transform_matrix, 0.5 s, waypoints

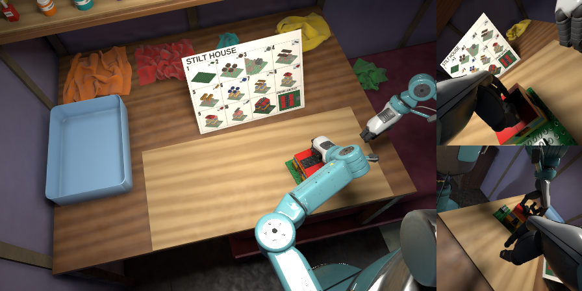R 400 -363 880, 0 0 -100, 29 96 0, 2, tips 15 35 124, 16 59 125, 6 43 74. L 468 -185 885, 0 0 -100, -94 33 0, 9, tips 17 -30 105, 18 -64 106, 6 -43 67. Base. Camera 318 313 1851, 38 -27 -89, -67 -74 -7
right matrix: -0.956 0.292 0.004 0.400 0.292 0.956 -0.001 -0.363 -0.005 0.000 -1.000 0.880; gripper: 0.002; thumb: 0.015 0.035 0.124; index: 0.016 0.059 0.125; middle: 0.006 0.043 0.074
left matrix: -0.327 -0.945 0.002 0.468 -0.945 0.327 -0.003 -0.185 0.002 -0.003 -1.000 0.885; gripper: 0.009; thumb: 0.017 -0.030 0.105; index: 0.018 -0.064 0.106; middle: 0.006 -0.043 0.067
base: 0.000 0.000 0.000

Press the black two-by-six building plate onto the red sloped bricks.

right matrix: -0.956 0.293 0.005 0.400 0.293 0.956 -0.001 -0.363 -0.005 0.000 -1.000 0.880; index: 0.015 0.060 0.125
left matrix: -0.328 -0.945 0.001 0.476 -0.945 0.328 0.000 -0.165 0.000 -0.001 -1.000 0.895; gripper: 0.013; thumb: 0.017 -0.027 0.105; index: 0.018 -0.066 0.107; middle: 0.006 -0.043 0.072
